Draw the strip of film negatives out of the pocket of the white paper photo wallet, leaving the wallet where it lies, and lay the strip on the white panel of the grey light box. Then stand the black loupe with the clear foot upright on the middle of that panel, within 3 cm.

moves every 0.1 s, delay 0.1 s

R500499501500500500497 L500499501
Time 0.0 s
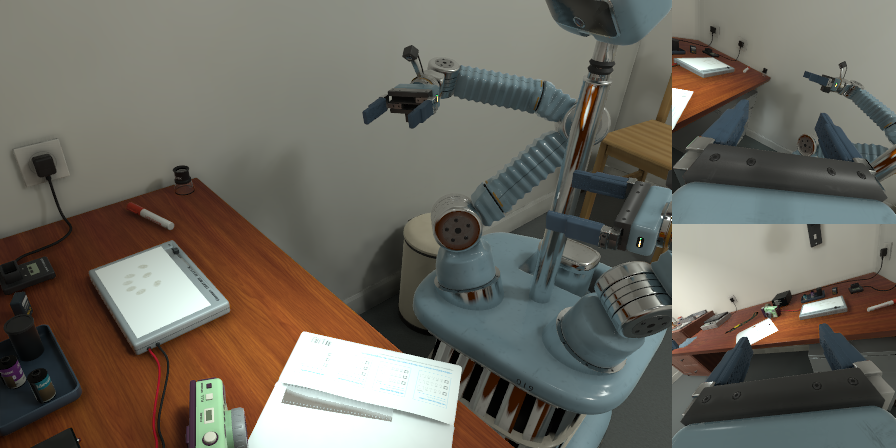C533 R523599496443510419420516558094e631611522 L581599419422507562559479578094e692602429

R498500496501499502500 L498500499500499499500
R497501489502497504494 L495501497499498499500
R494503478503494507500 L491503494499496498500
R492505470505491510494 L488505491499494497500
R490507463506489512500 L484507489498493496500
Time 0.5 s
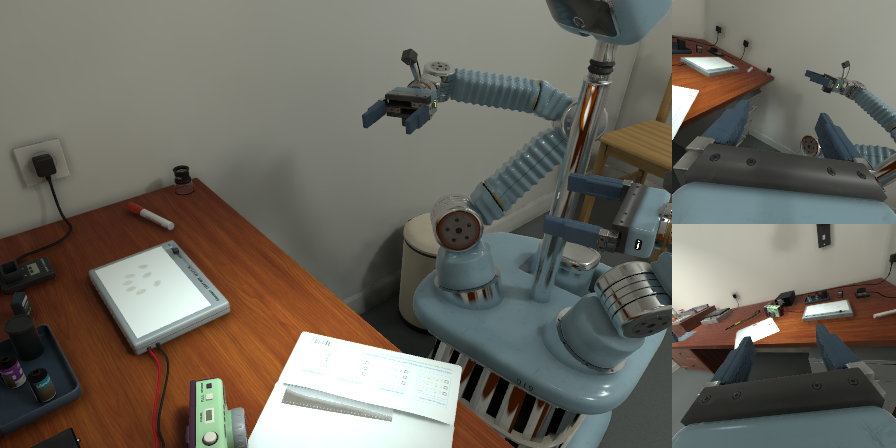C533 R521600488448508415415506552079e629610525 L578600417419509558555478581094e691601429

R490507460506488514494 L481508486498491496497
R490507459506488514500e475483518 L479509485498490495500
R490507459507488514493e471480514 L479510484498490495500
R490508459507488514500e467479512 L479510483497490495500
R490508459507488515494 L479510483497489495500
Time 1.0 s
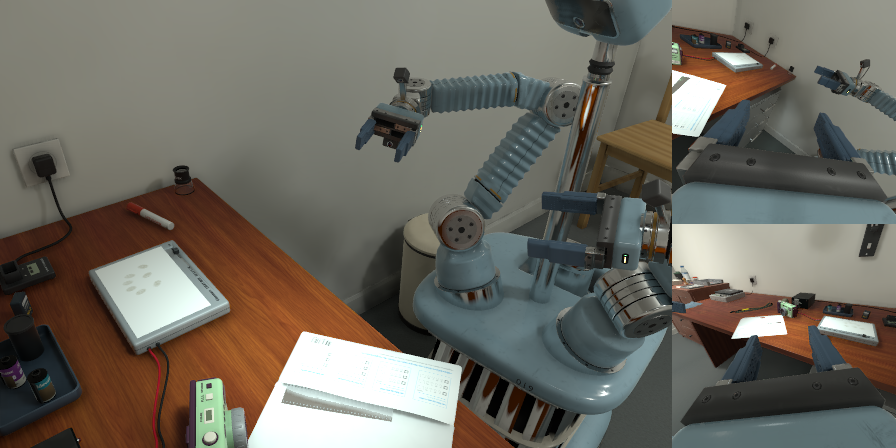C533 R517604469463509408408482535066e619603533 L569605410413517545541477588091e687598429

R490508460506488515500 L479510483498489495500
R490507460506488514494 L480510484498490495497
R490507459507488514500 L480510483498489495500
R490508459507488514493 L480509483497489495500
R490508460506488514500e452484494 L480509483497489495500
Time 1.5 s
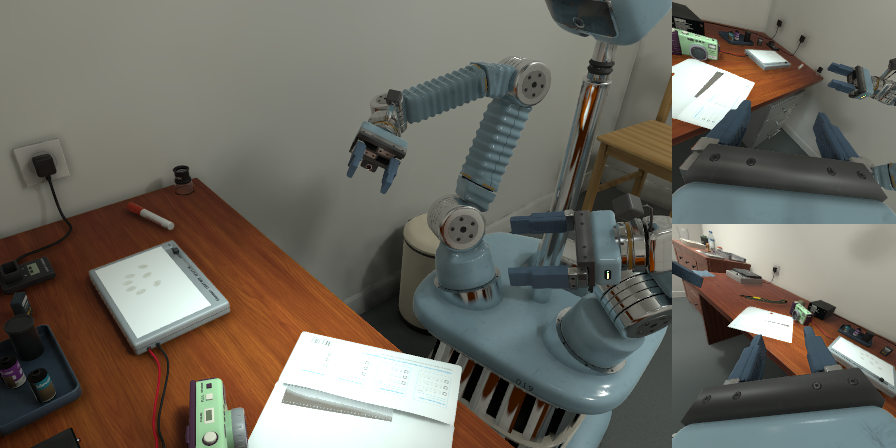C533 R512608449480513403411457512048e599593537 L559610401408527528522478595088e681595428

R490508461506488514494 L480510483497490495497
R489508461507488515500 L480510484498490495500
R489508461507488515494 L480509484498490495500
R489508461507488515500 L481509483498489495500
R490508461506488514493 L481509483497489495500
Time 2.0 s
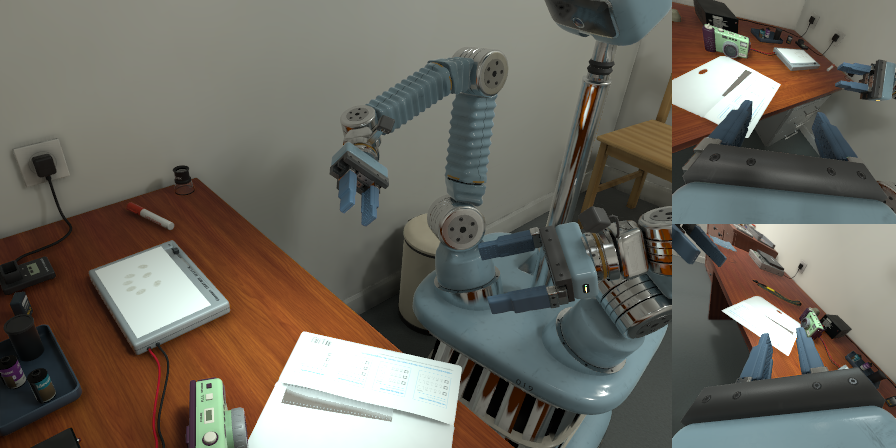C533 R507613428497522402424436488035e574586534 L549616393407536510503480598085e673592427

R490508461506488514500 L481510484497489495500
R490508461507488514494 L481509484497490495497
R489508461507488515500 L482509483498490495500
R489508461506488515494 L482510484498490495500
R488508461506489514500 L482510484498489495500
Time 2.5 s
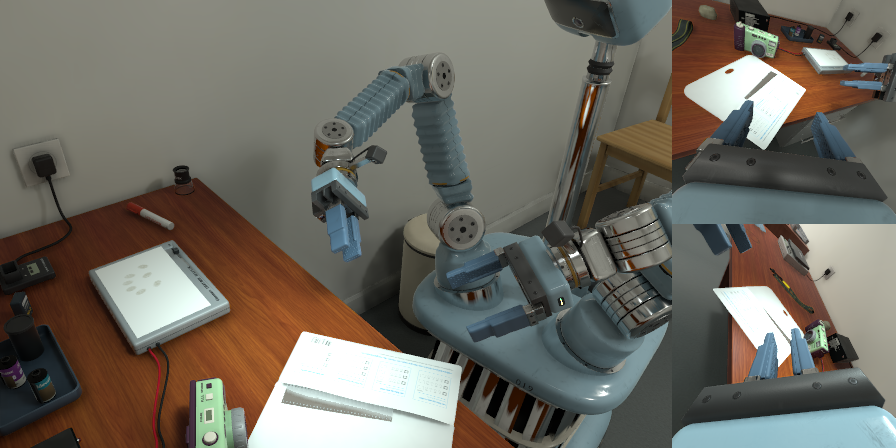C533 R502618408510534407447423466016e546588528 L539622384411544493484485598082e664589424

R488508461506489514500 L482510484497489495500
R491506471505492511500 L487506488498492496500
R495503485503496506500 L494502494
hold
hold
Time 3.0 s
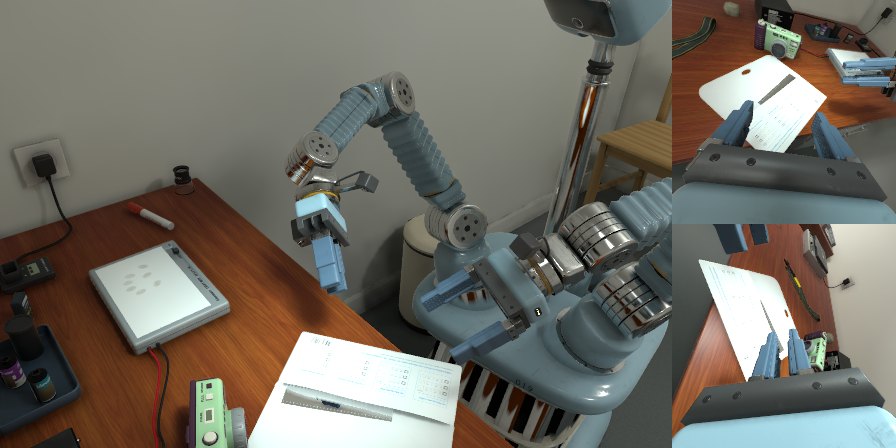C533 R498622395517544412466418453016e524596518 L532625378415550480471489595082e656589421

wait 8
L500499500
hold
hold
hold
hold
hold
Le497499505
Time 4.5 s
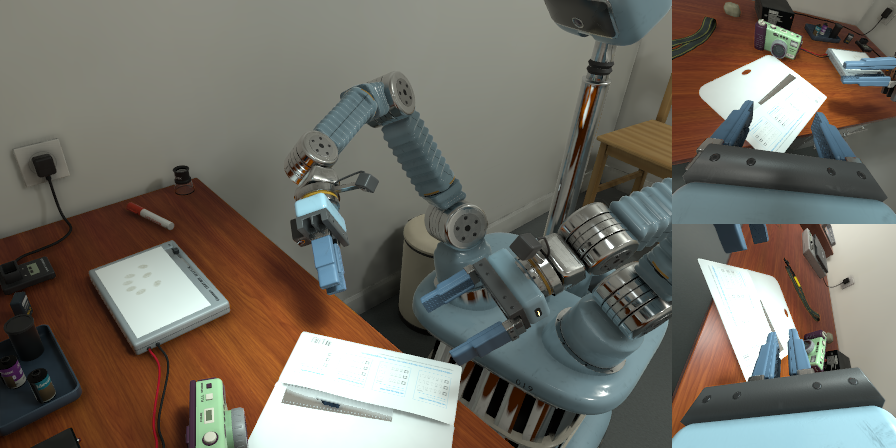C533 R498622395516544411466418453016e524596518 L532626378415549480471489595082e656589421

Le495496509
Le492495515
Le489493521
Le485491528
Le483490535
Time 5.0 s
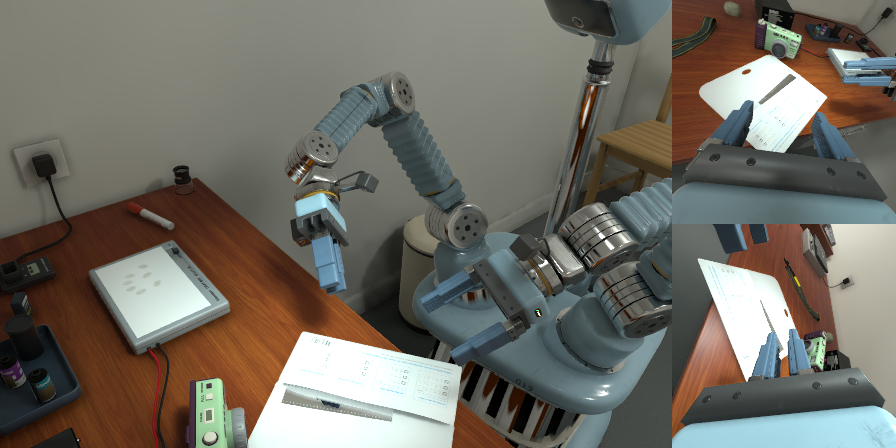C533 R498622395516544411466418454016e524596518 L532626378416550481471489595082e655588421

R500498500500499501494 L504489500498498502497e483489542
R497501489502496505500 L502486495496495502497e478488546
R493505474504492509490 L498488489494491501500e470489547
R490509463506489513500 L493496485494488499500e464493541
R489511461507488514495 L489511485496488496500
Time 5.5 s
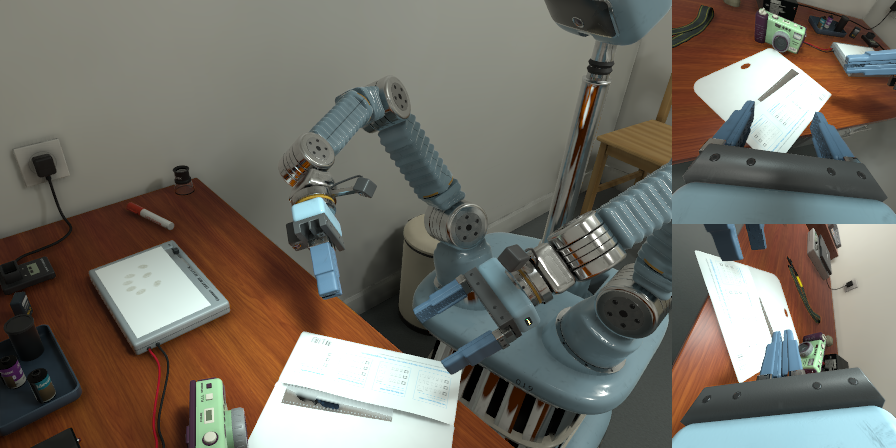C533 R496623390518547414473418450002e520599513 L530629377417552478468490594079e646585432

R492516463507488515500 L490521488498490495500
R495522467507489514500 L492520491498491495500
R500526473506490514500 L494517494498492496500
R503529480506490513500 L495515495499493497500
R504526486505492511500 L497511496499494498500
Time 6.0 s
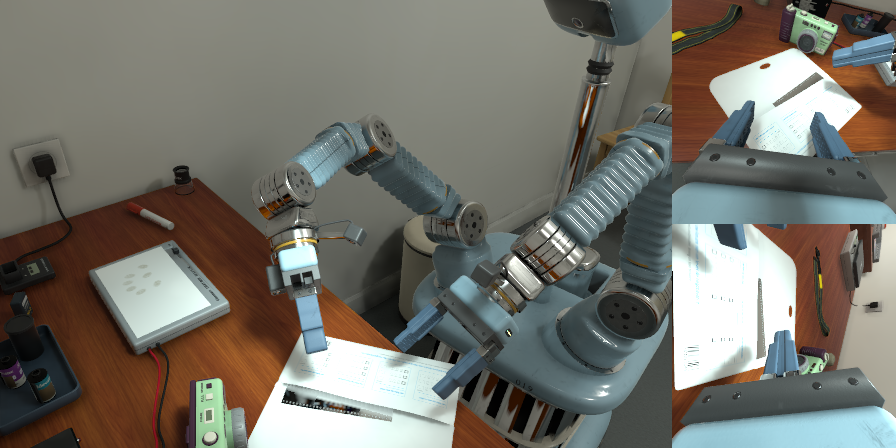C533 R493634372522563425508423437000e513611486 L525638371427556460451498587079e627585444

R504519491503494508500 L498508497499496498500
R503509495501497504500 L499503499499498499500
hold
R501499500
R501498501500500500500
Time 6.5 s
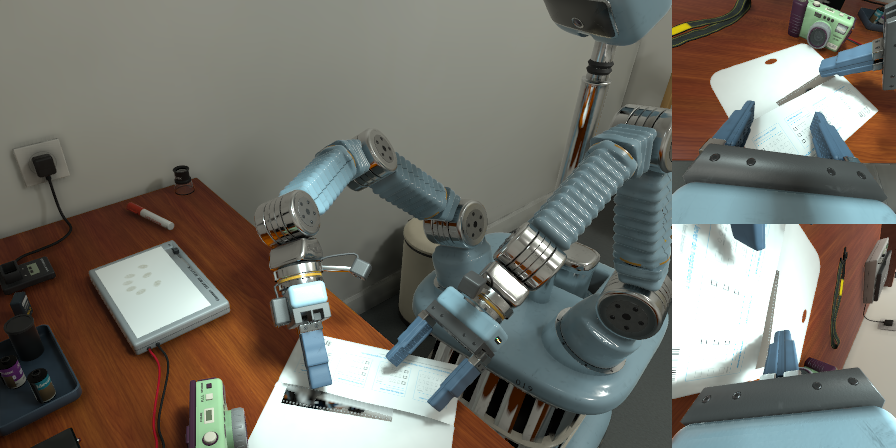C533 R494641368521568430519427435000e513613482 L524641370431557456447500585079e623586446

hold
hold
hold
R501498500 L502497500
R501497500 L502497501
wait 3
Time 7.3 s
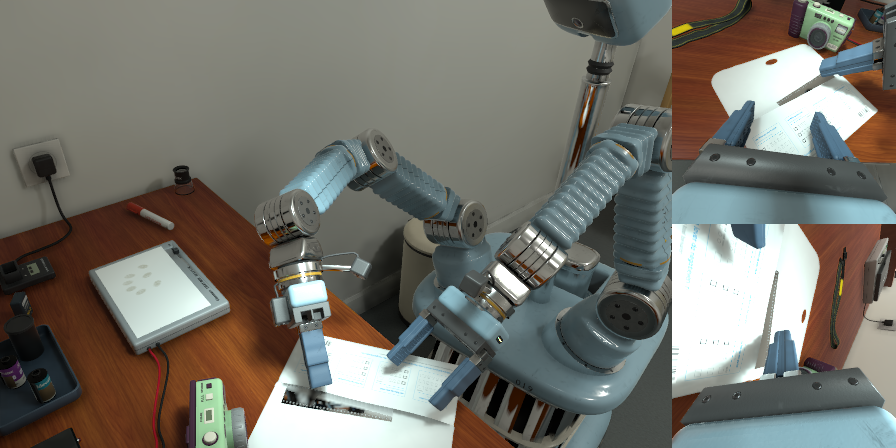C533 R494641368521568430519427435000e513613482 L524641370431557456447500585079e623586446

R501504500 L501505499
R501509499 L501511499500499500500
R501512499 L501513498
R501511500 L500511500
R501508500 L501509500
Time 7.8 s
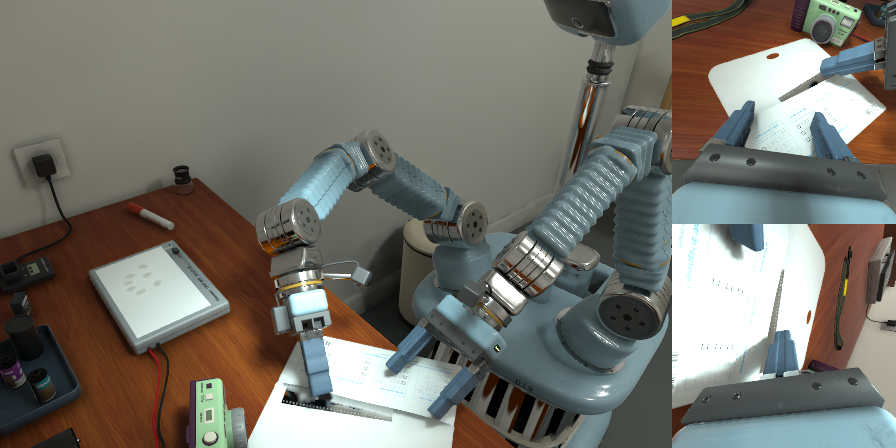C533 R494645367521568430519427435000e512614482 L524645369431557456446500584079e623586444

R501506500 L501507501
L501504501
hold
hold
R500499500
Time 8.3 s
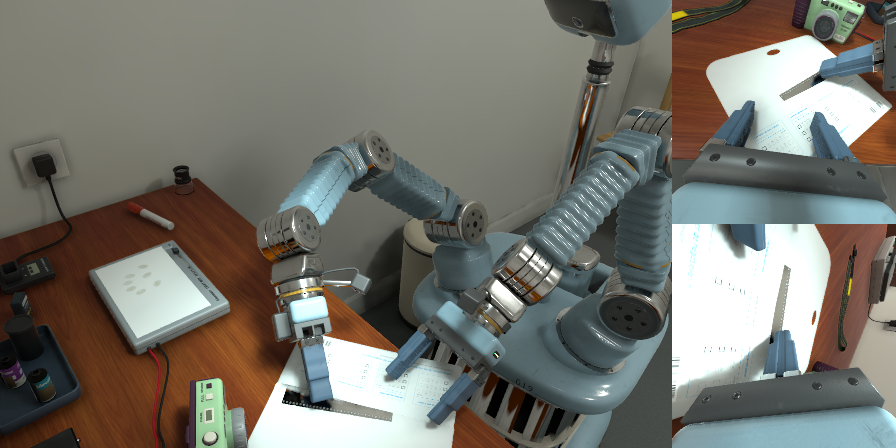C533 R494648367521568430519427435000e511614483 L524648369431556455446500584079e623586442

R501502500
R501504500
R501504500
R500503500
R496503496501502500500
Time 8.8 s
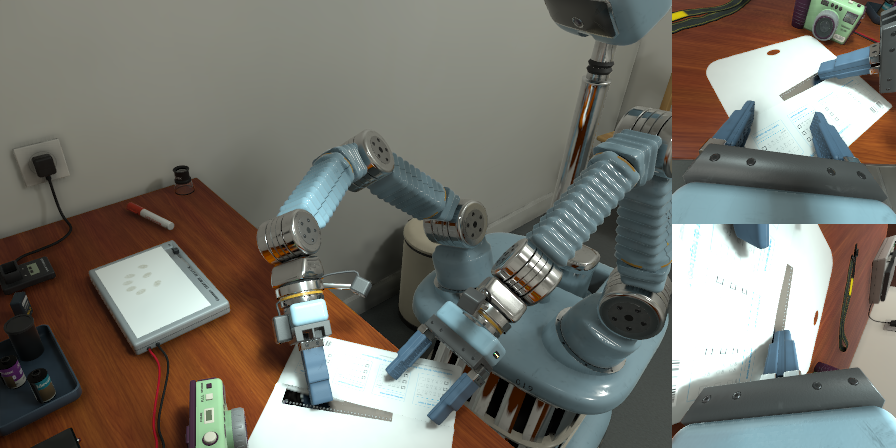C533 R494649367521567429519426435000e511614483 L524648369431556455446500584079e623586442

R491502491501505500500
R485502488501509500500
R481502489501513501500
R477502494501516501500
R474502500500519501500
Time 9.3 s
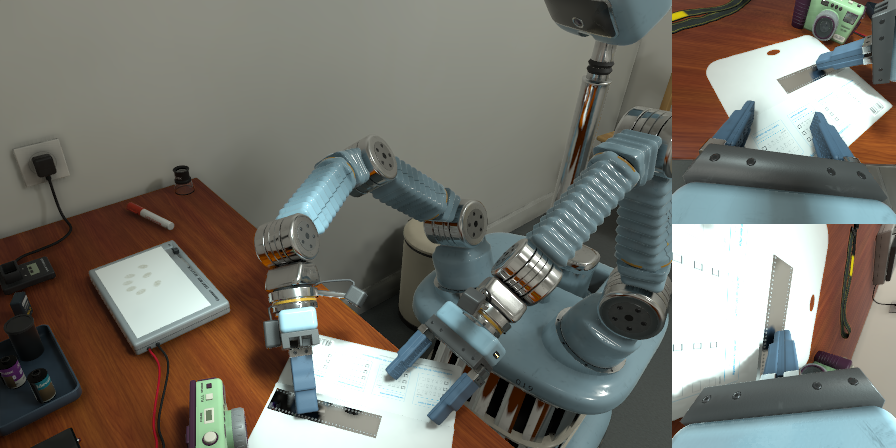C533 R487649363509568427508427432000e513615479 L524648369431556455446500584079e623586442

R473502504500521500500
R473502508501521500500
R476502509501521500500
R479501511501522501500
R482501512501522501500
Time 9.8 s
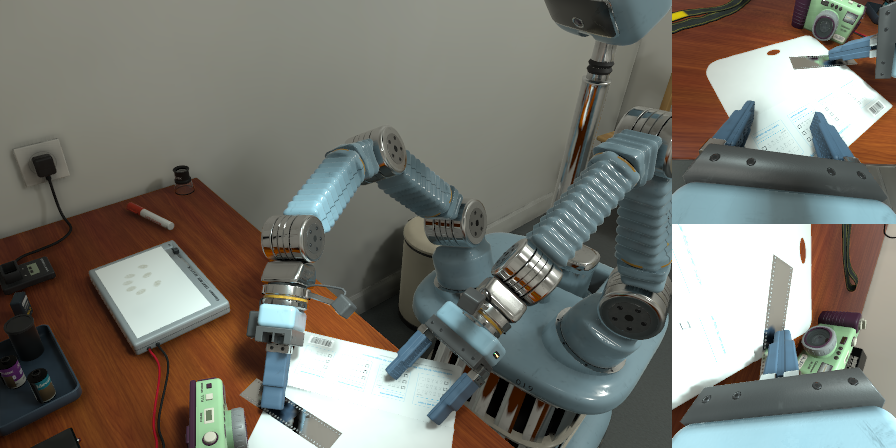C533 R476649365487568428487426434000e517610480 L524648369431556455446500584079e623586442

R484501513501522500500
R485501515501522500500
R487501517501521500500
R489501519501521500500
R491501521501521500500
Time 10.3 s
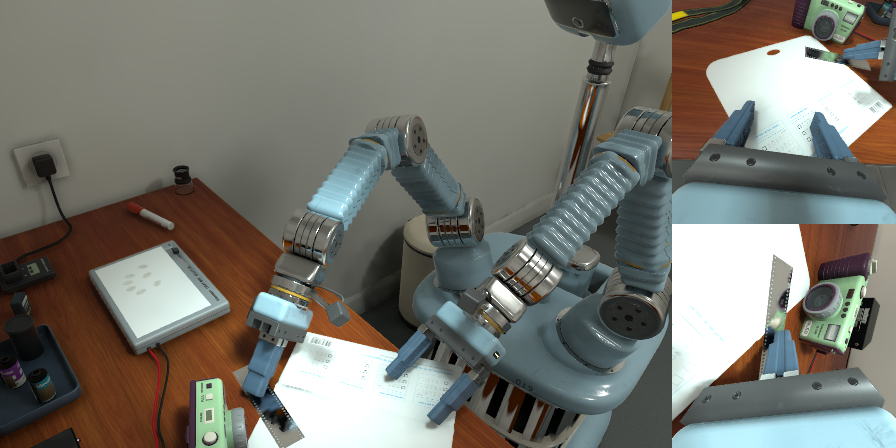C533 R469649372462568437464427442000e527603480 L524648369431556455446500584079e623586442

R494501522501522500500
R495501524501522500500
R497501526501522500500
R499501530501521500500
R504501536501521500500
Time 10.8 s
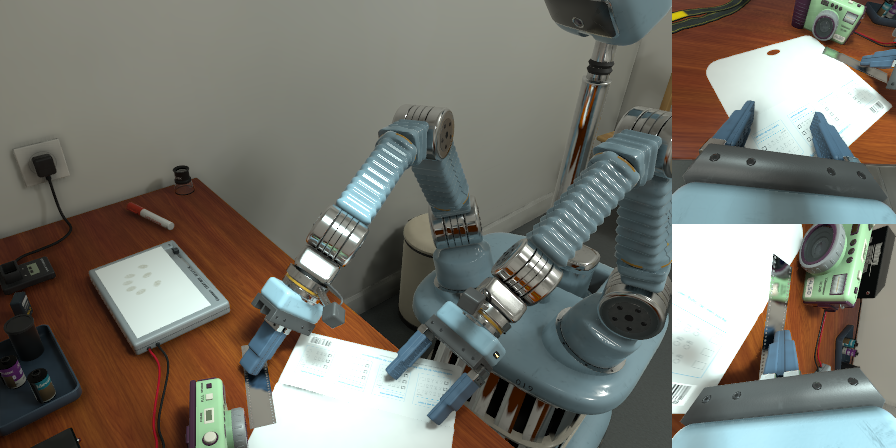C533 R466649385441568456445427460000e541597479 L524648369431556455446500584079e623586442

R507501542501520500500
R509501544501518500500
R510501544501514500500
R511501543501510500500
R512501543501507499500
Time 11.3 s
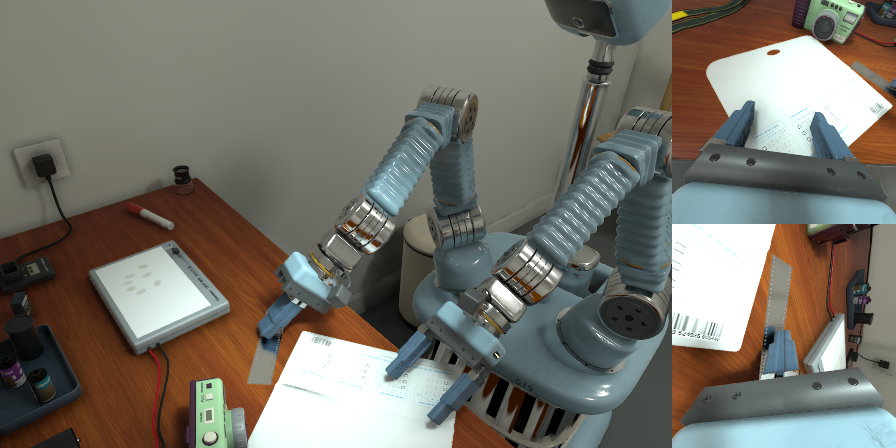C533 R471649405431567473437426476000e551590488 L524648369431556455446500584079e623586442

R513501543
R513501543
R512501543501498500500
R512501542501496500500
R512501542500495499500
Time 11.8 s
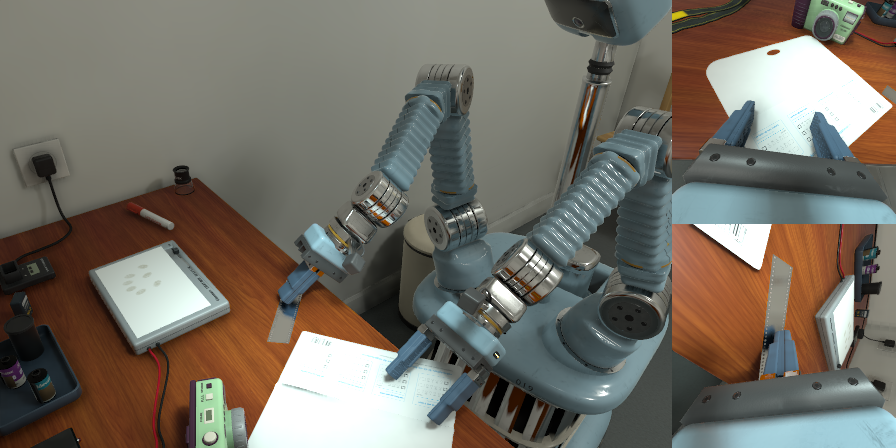C533 R476649423431567474437426476000e552586505 L524648369431556455446500584079e623586442

R512501540500495499500
R511501535501496499500
R509501528501497499500
R505501517501498499500
hold
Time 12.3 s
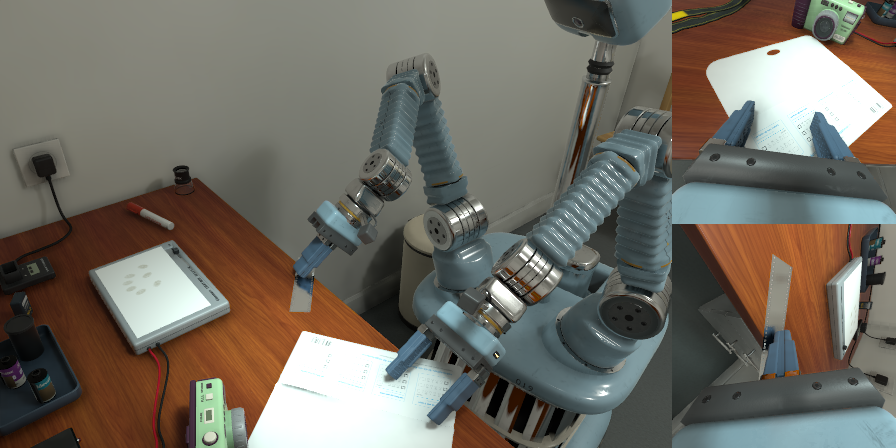C533 R481649440434568468439426471000e540591532 L524648369431556455446500584079e623586442

hold
hold
R501492502500501500500 L501493500
R503484504500502501532 L502482500
R512480515500503502500 L509468500
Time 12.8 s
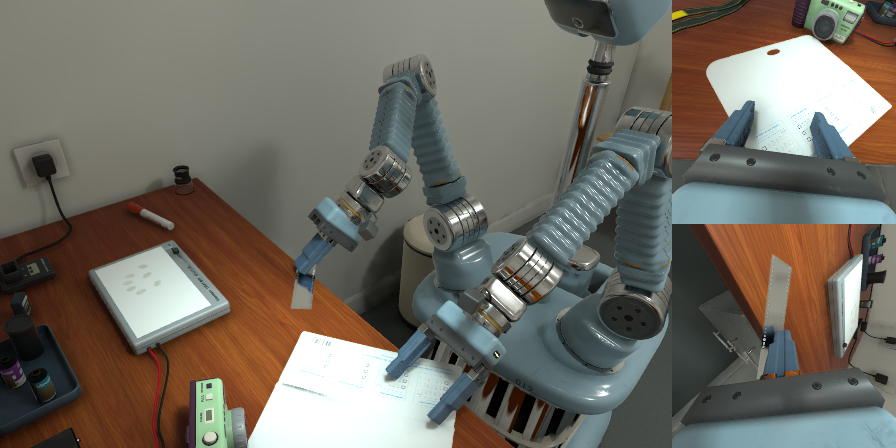C533 R481646441433568469439426472003e538593536 L524645369431557456446500584079e623586444

R520485525499503503540 L518462500
R517493525499503503532 L526467500
R510500519e507503516 L530477499
R505505513500502501500e524492506 L533484498
R499509506e530486496 L535484499
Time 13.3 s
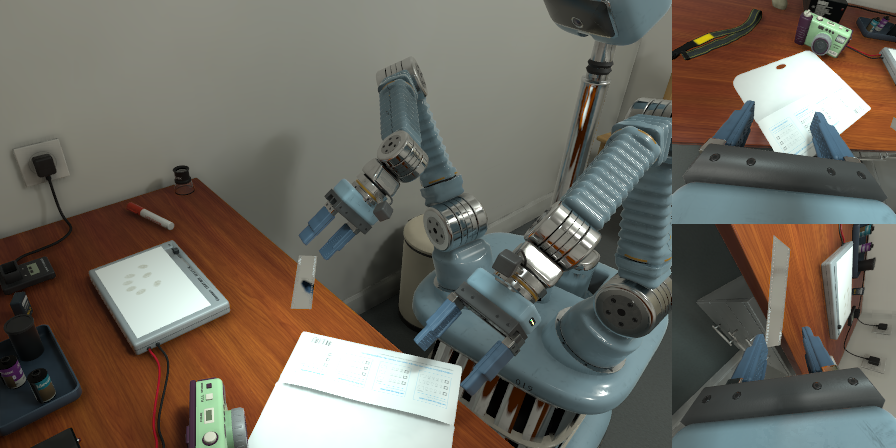C533 R487643450430565471440424474050e536597546 L534632369431557456446500584079e630585450

R492511499e528485486 L537482499
R487511495e519487482 L535484499
R486508495e508492484 L529486499
R489503496 L519491499
R494500498 L510495500
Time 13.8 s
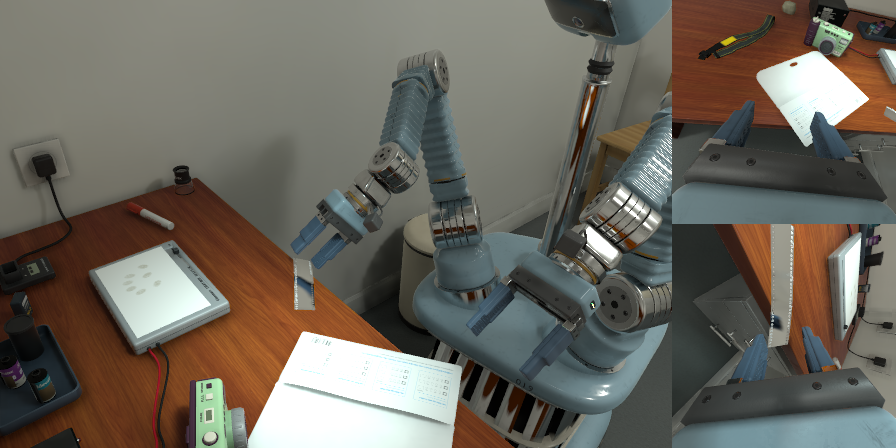C533 R483649449430565471440424475050e547591541 L550625368431557456446500584079e643584454

hold
hold
L500499500
hold
hold
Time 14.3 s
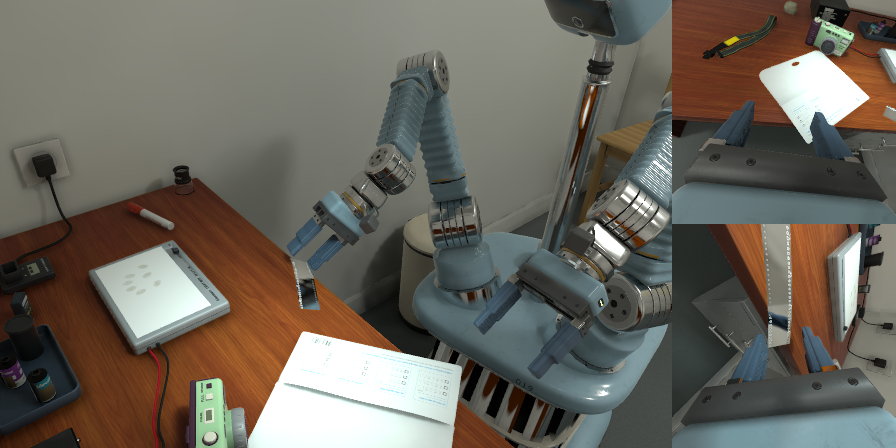C533 R481649449430565471440424475050e546591540 L551624368431557456446500584079e644584455

Re503499498
Re507497497
hold
Re509497496
Re510496495
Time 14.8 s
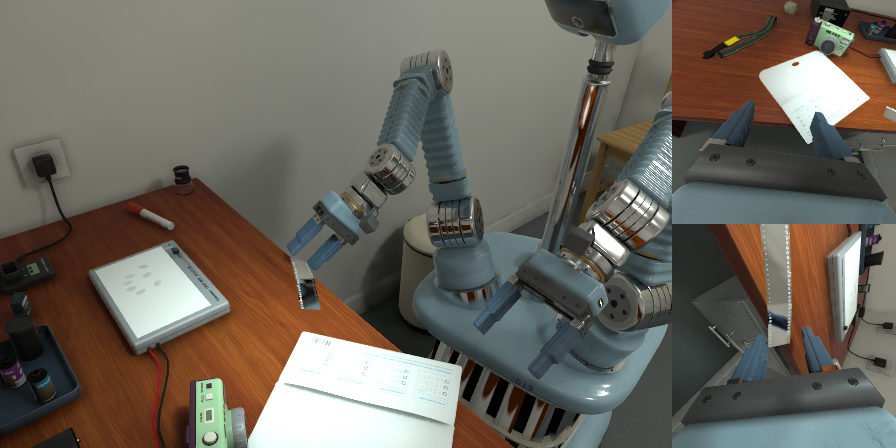C533 R481649449430565471440424475050e548590539 L551624368431557456446500584079e644584455

Re511496494
hold
Re509497495
Re511496494
Re512496493
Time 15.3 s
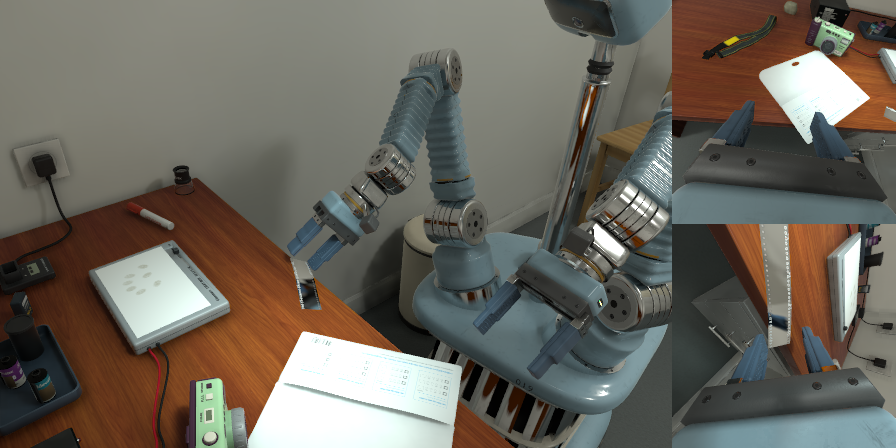C533 R481649449429565471440424475050e554588536 L551624368431557456446500584079e644584455

Re511497493
Re512497493
Re513496492
Re515496491
Re516496489
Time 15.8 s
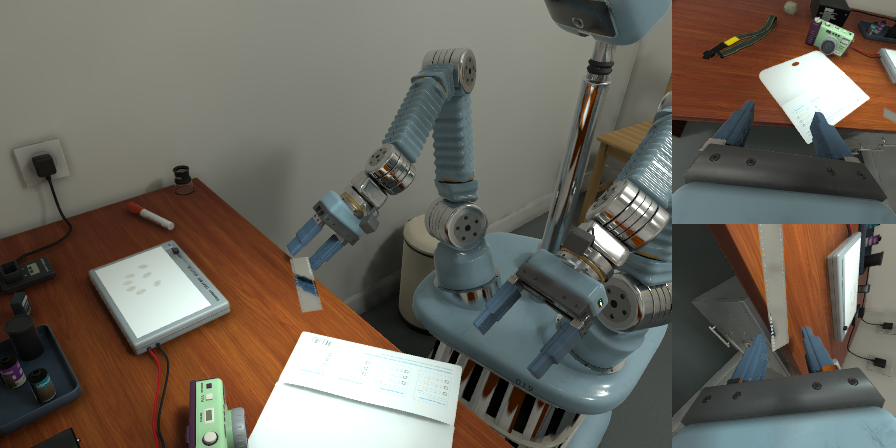C533 R481649449429565471440424475050e560586532 L551624368431557456446500584079e644584455

Re518497487
Re520496485
Re522497483
Re522498482
Re522499481
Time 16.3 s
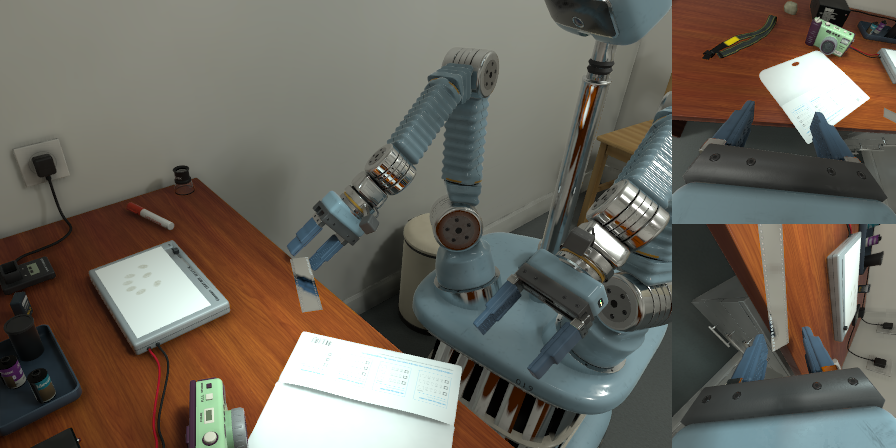C533 R481649449429565471440424475050e568585526 L551624368431557456446500584079e644584455

Re521499481
Re520500481
Re518501482
R501498501500500500516e516502483
R501499501499499501500e514502488
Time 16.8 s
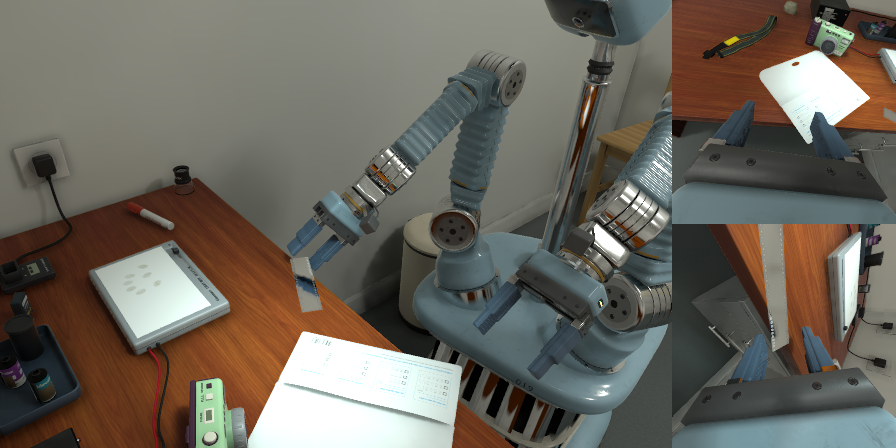C533 R482649449429565471440424475050e579585517 L551624368431557456446500584079e644585455

R502500501498497503528
R502501501497495506500
R501500500496493509500
R499499499495492510500
R497498497494491511500
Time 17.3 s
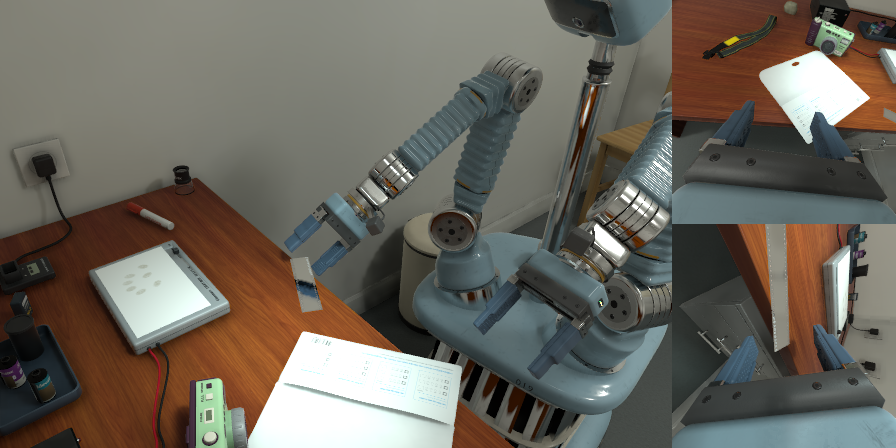C533 R482649449426555461451416475079e587586512 L551624368431557456446500584079e644585455

R497497497495492509500
R498497498496494507500
R499497499498497504500
hold
hold
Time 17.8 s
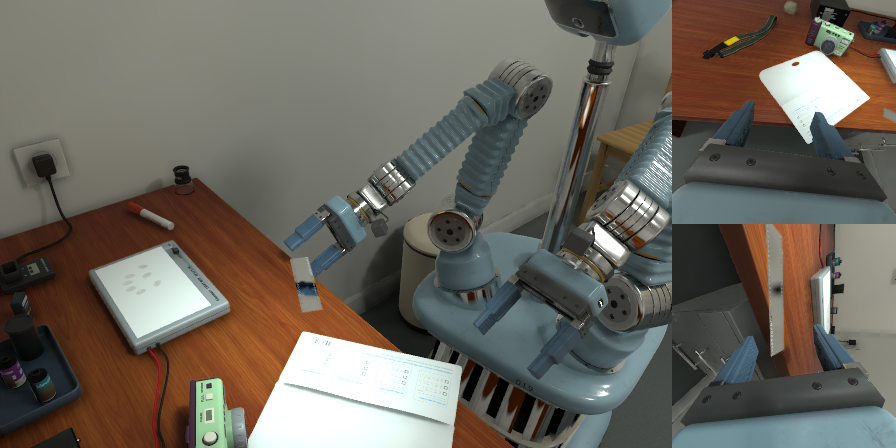C533 R481649447424545452463410476079e589587508 L551624368431557456446500584079e644585455

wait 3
R500499501
hold
hold
R500499501500500500460
R500499501500500500460
R501499501499500500460
R501498501499500500460
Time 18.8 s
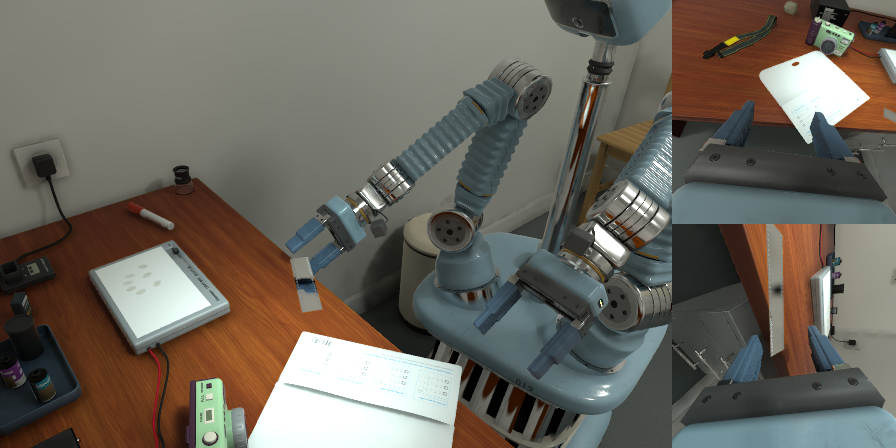C533 R480649448424545452463410476050e589587508 L551624368431557456446500584079e644585455

R501498500500500500460
R500498500500500500462
hold
hold
hold
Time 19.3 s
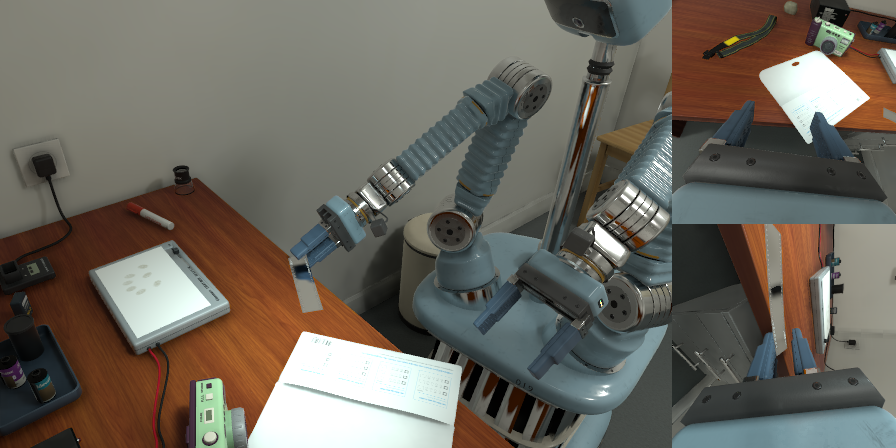C533 R480649448424544452463410476010e589587508 L551624368431557456446500584079e644585455

hold
hold
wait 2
R499489500501498500500
R497476499502497499500
R493460498502496497500 L501498501
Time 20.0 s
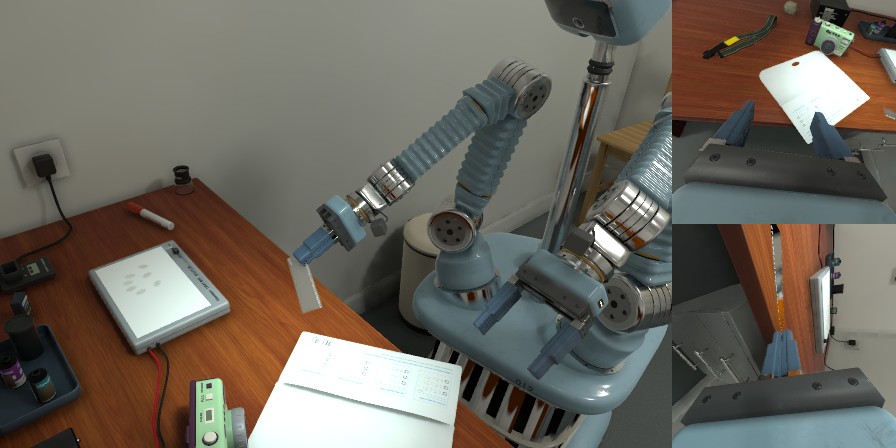C533 R480648448425545452463411475002e588586510 L551624368431557456446500584079e644585455

R489451498502496497500
R481449497503495496500
R473453495504494496500
R462466493504494496500
R453478492503494497500
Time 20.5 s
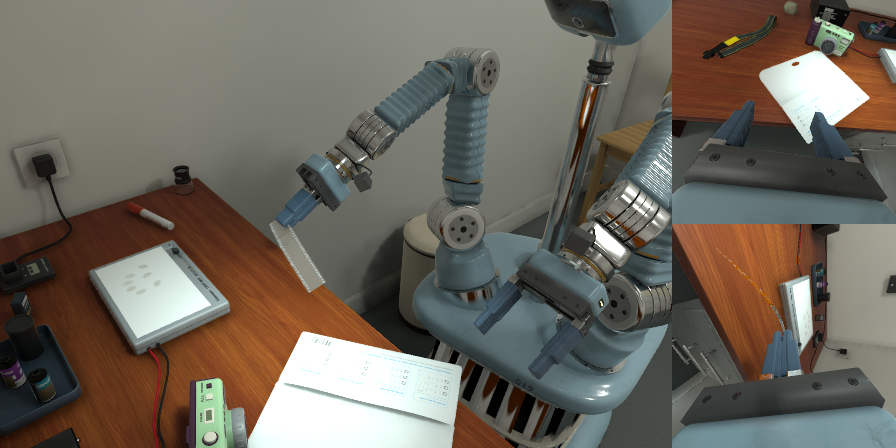C533 R472626446432552448459415467002e567586534 L552624368431557456446500584079e644585455

R447489491503494497500
R444495491503494496500
R444499491503494496500
R444499491503494497500
R445501491503494497500
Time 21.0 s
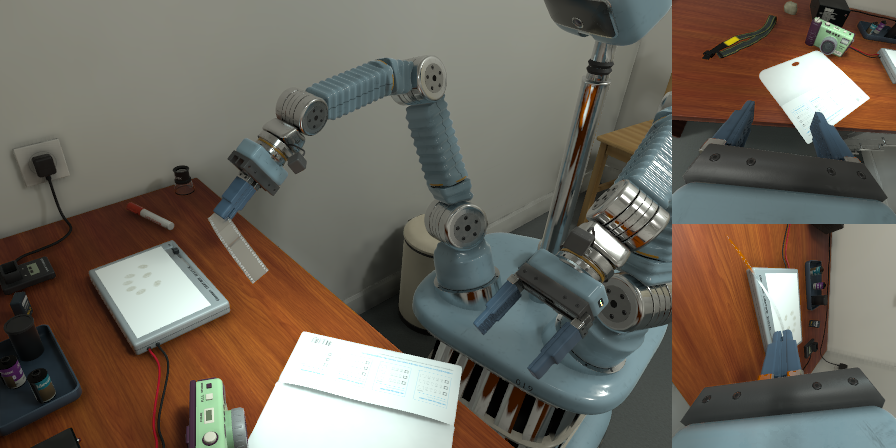C533 R443621441444561445457421457002e533592525 L551624368431557456446500584079e644585455

R447502492503495497500
R451506493
R454510493
R460514492
R466517492
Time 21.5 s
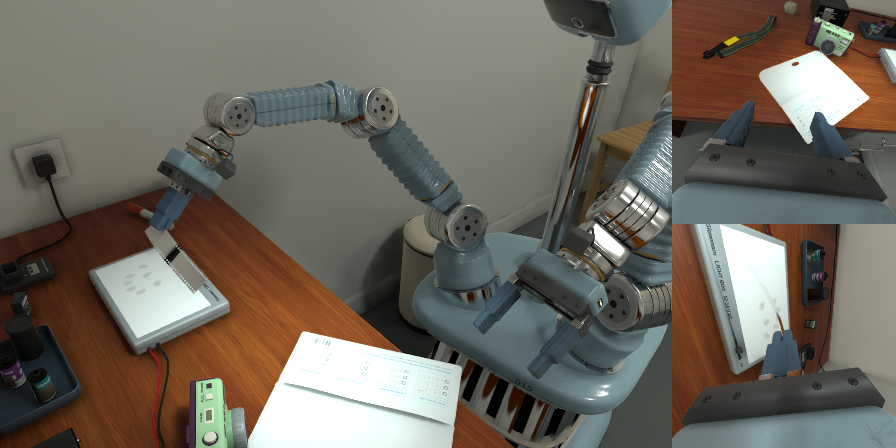C533 R418626437450565444456424451002e510607512 L551624368431557456446500584079e644585455

R475519491
R483520489
R491519491
R496517494
R499514498
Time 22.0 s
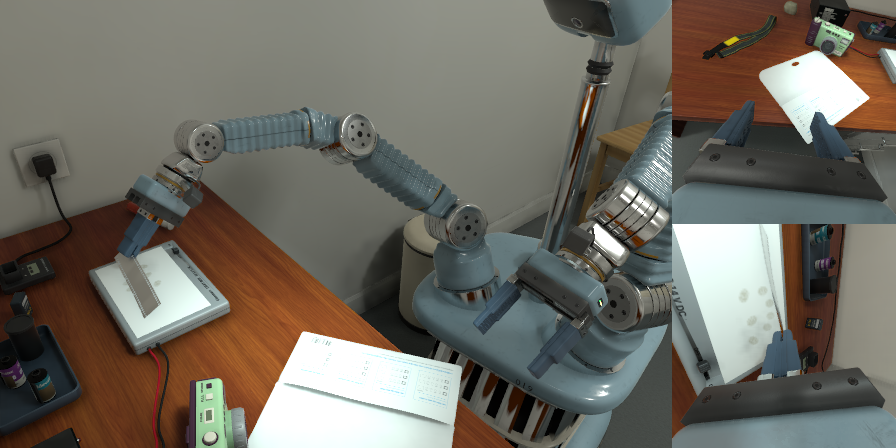C533 R407636432449565444457424452002e504614507 L551624368431557456446500584079e644585455

R501512500500500500514
R502507501
hold
hold
hold
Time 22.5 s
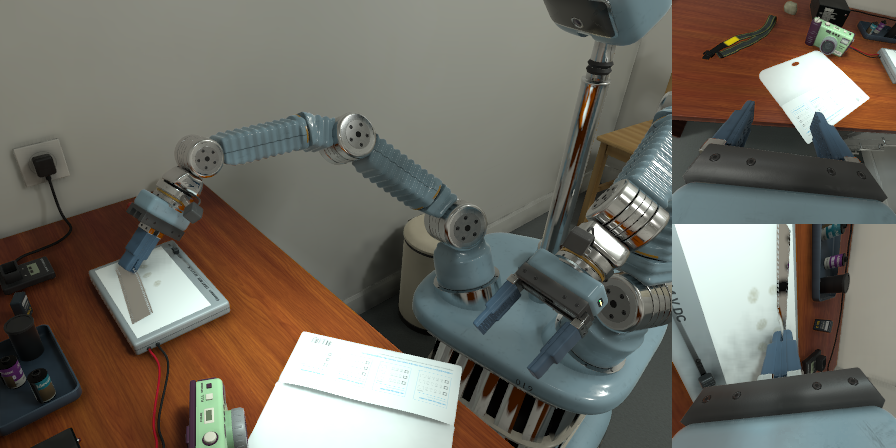C533 R407641432449565444457424452002e504614508 L551624368431557456446500584079e644585455

hold
hold
hold
R508499508
R515497515500500499503
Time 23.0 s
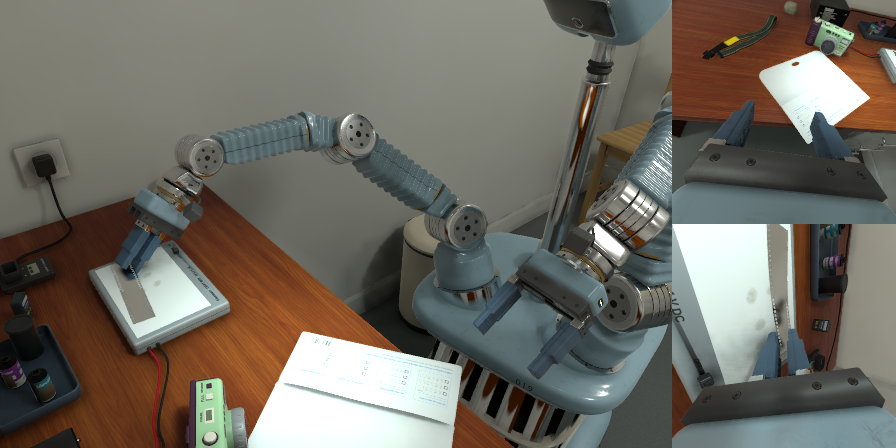C533 R407640432448564443457423452015e504614508 L551624368431557456446500584079e644585455

R518491520498503499500
R517485518495507499503
R513477514491511498500
R508474510489514498503
R505474510488516497500
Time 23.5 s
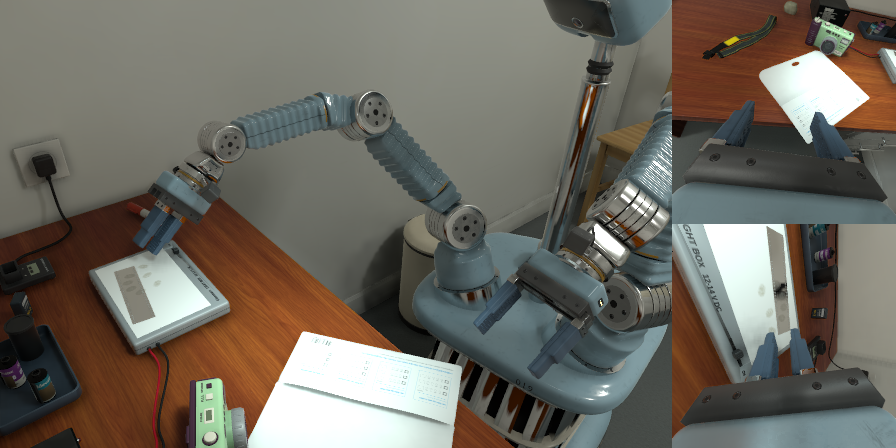C533 R414633440442559444449420467024e515603517 L551624368431557456446500584079e644585455

R506475511488516498503
R505478516488516498500
R504482520489516498503
R503487523489516497500
R503491525488516498503
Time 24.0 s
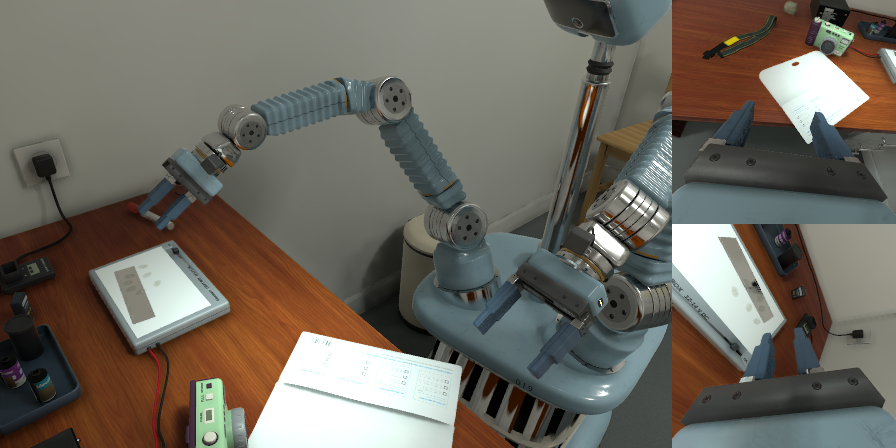C533 R416624449430552451441419500030e525596521 L551624368431557456446500584079e644585455

R502494527488516498500
R502496527488516498504
R502497527488516497500
R502497527488516498503
R501496527488516498500
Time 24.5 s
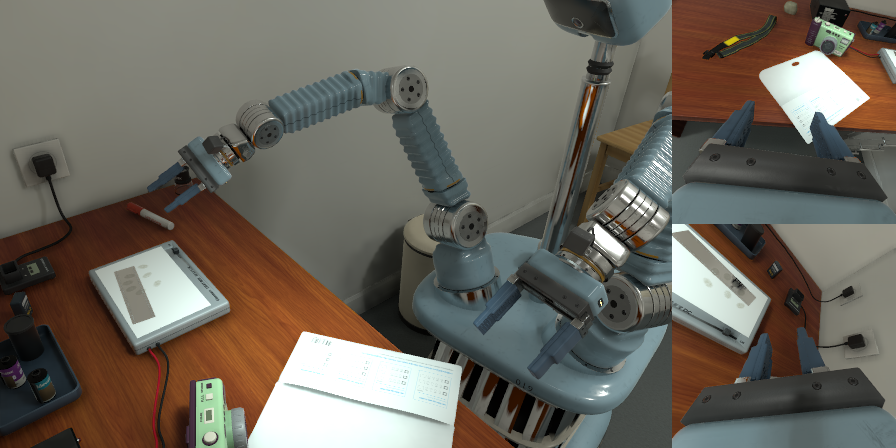C533 R416623461420546460442424530040e531593524 L551624368431557456446500584079e644585455

R501497525489516498500
R501497517493510498500
R502498507497505499500
R501498502
Re502498495
